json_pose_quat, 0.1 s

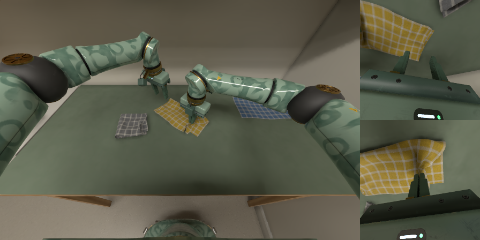R 544 -54 832, 2 3 -100, -59 -81 -4, 2. L 659 90 892, 10 -10 -99, 59 81 -2, 50. Base. Head 0 50. Camera 194 0 1254, 64 0 -77, 0 -100 0
{"right": {"position": [0.544, -0.054, 0.832], "rotation": [0.019, -0.951, 0.308, -0.002], "gripper": 0.002}, "left": {"position": [0.659, 0.090, 0.892], "rotation": [0.063, 0.307, 0.949, -0.031], "gripper": 0.050}, "base": [0.000, 0.000, 0.000], "head": [0.000, 0.874]}

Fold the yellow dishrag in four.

{"right": {"position": [0.544, -0.054, 0.825], "rotation": [0.023, -0.951, 0.309, -0.004], "gripper": 0.000}}
